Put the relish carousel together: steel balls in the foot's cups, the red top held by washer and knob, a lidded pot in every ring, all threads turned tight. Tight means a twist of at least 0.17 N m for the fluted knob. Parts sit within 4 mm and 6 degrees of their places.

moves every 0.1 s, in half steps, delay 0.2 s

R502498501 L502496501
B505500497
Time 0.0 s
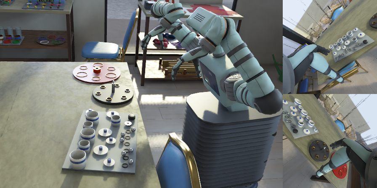C529 R527629598500600500403500477081t513490603i518589604m503590605e536599676 L552616493500600500597500524080t513510603i518411604m503410605e619621464

B517499491
R496500502 L496500502 B530497484
B540496479
B542496477
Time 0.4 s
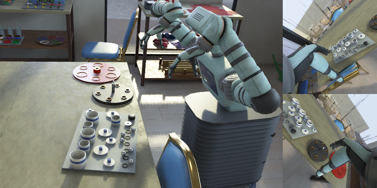C529 R524628599499600500402500478081t513490603i518589604m503590605e534599677 L546615494499600500598501522080t513510603i518411604m503410605e613621464

B536497480
B524498487
B510499495
hold
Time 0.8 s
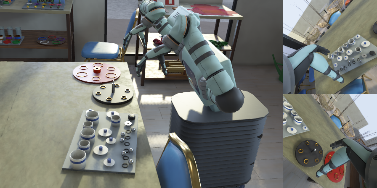C529 R504630605501600500401501485081t513490603i518589604m503590605e522599681 L519617498501600500599499516080t513510603i518411604m503410605e587621464

hold
hold
hold
hold
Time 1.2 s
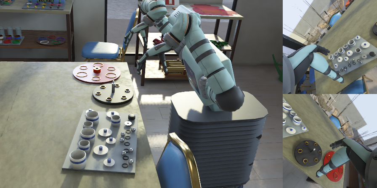C529 R506629605500600500401500485081t513490603i518589604m503590605e521599682 L521615498499600500599501515080t513510603i518411604m503410605e585620464

hold
hold
hold
hold
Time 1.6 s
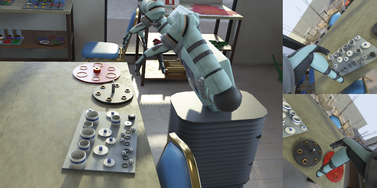C529 R505629605500600500401500485081t513490603i518589604m503590605e520599682 L520616498500600500599500515080t513510603i518411604m503410605e584621464

hold
L498502503500498500500
L493510508501494498500
L485522514503488495500e483500501
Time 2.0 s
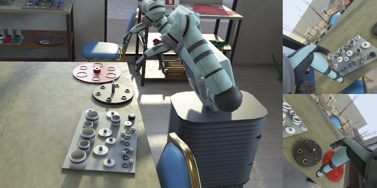C529 R505629605500600500401500485081t513490603i518589604m503590605e520599682 L520616498500600500599500515080t513510603i518411604m503410605e584621464

L477534519504480493500e477500503
L471546525504476493500e474498505
L468556530503472495500e471498506
L469562532502470497500e470494507
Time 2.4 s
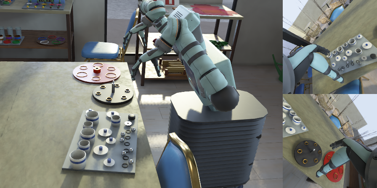C529 R505629605500600500401500485081t513490603i518589604m503590605e520599682 L515623501504600503596495527080t513510603i518411604m503410605e581620464

L473568533499470497500e468490511
L479572534499468497500e469486512
L484574530497468501500e471484513
L490570524496472502500e473484514
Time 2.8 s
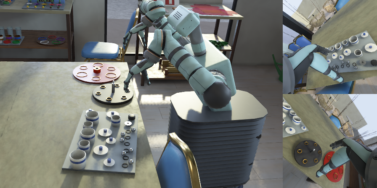C529 R505629605500600500401500485081t513490603i518589604m503590605e520599682 L508639508507600505587492548080t513510603i518411604m503410605e575619466

L499564518495474504500e478484513
L505556510495476504500e482482515
L509546508495480504500e486482512
L510536503495484504500e488482512
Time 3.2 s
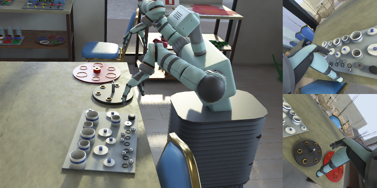C529 R505629605500600500401500485081t513490603i518589604m503590605e520599682 L506654512504600503574495567080t513510603i518411604m503410605e570615468

L509526501497488505500e492488509
L507516500498492503500e494492506
hold
hold
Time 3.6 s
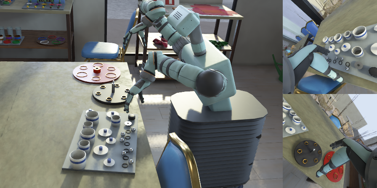C529 R505629605500600500401500485081t513490603i518589604m503590605e520599682 L507662513500600500566500575080t513510603i518411604m503410605e568611471

hold
hold
L503496502
L505494503
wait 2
L502496501
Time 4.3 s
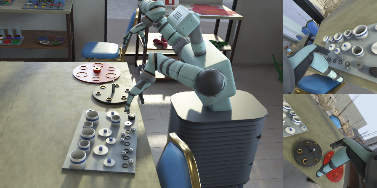C529 R505629605500600500401500485081t513490603i518589604m503590605e520599682 L508663513500600500566500575080t513510603i518411604m503410605e568610471

hold
R501496503 L502498501t500498501i500502501m500502500
R490496520 L502514501500498500500t500493501i500507501m500508500
R478498540 L502534501500494500500t500489501i500511501m500512500
R464498563 L502546501500490500500t500487500i500512500m500512500
R455498578 L500552500500488500500t500488500i500511500m500512500
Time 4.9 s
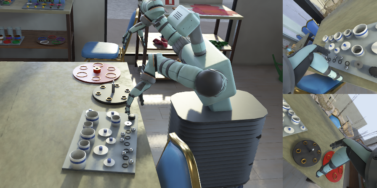C529 R503629608500600500401500485081t513490603i518589604m503590605e521600684 L508665513500600500565500576077t513506604i518416606m504416605e568611471

R453498586 L502546501500490500500t500488500i500511500m500512500
R450496587 L502532501499494502500t500487500i500512500m500512500
R450496587 L503514499t500494500i500506500m500505500
R450498587 L503502499t500496500i500505500m500505500
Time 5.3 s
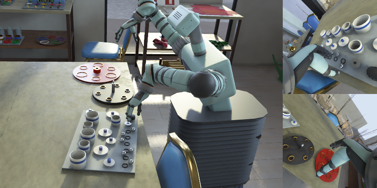C529 R492629625501600500401501485081t513490603i518589604m503590605e527606698 L507676513500600500559500581046t513490605i518431606m504431605e563613472

R451498585 Lt500501500i500501500m500501500
R449498584 Lt500491499i500507499m500504499
R451496580 Lt500499500i500501500m500502500
R458496573 Lt500493499i500505499m500503500
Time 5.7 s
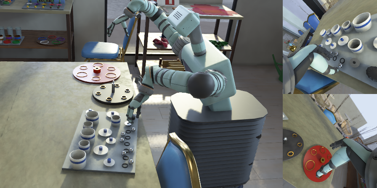C529 R480629644501600500401501485081t513490603i518589604m503590605e535613708 L508678513500600500558500581036t513485605i518437606m504437605e562614472

R469496556 Lt500501500i500498500m500500501
R479498539e515488502
R489496519e513482498 Lm500499500
R499494506
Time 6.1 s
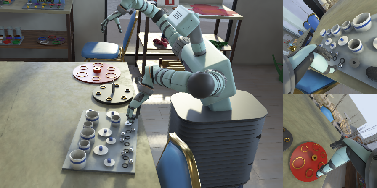C529 R470629658501600500401501485081t513490603i518589604m503590605e540616712 L507678513500600500558500581028t513481604i518440605m504439606e562614472

hold
hold
hold
hold
R504496498
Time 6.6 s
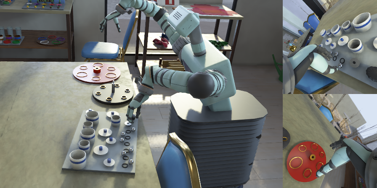C529 R469629660500600500401500485081t513490603i518589604m503590605e542614712 L507678513500600500558500581031t513482604i518438605m504438605e562614472

R505494499
R505494499
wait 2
L503514499
L501534498
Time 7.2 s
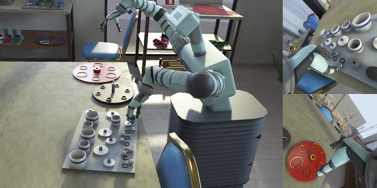C529 R470629660500600500401500485081t513490603i518589604m503590605e542614712 L508678513500600500558500581031t513482604i518438605m504438605e562614472

L501544498
L501544498t500498500i500502500m500503500
L503534499t500496500i500504500m500505500
L503522499503500499500t500499500i500502500m500502500
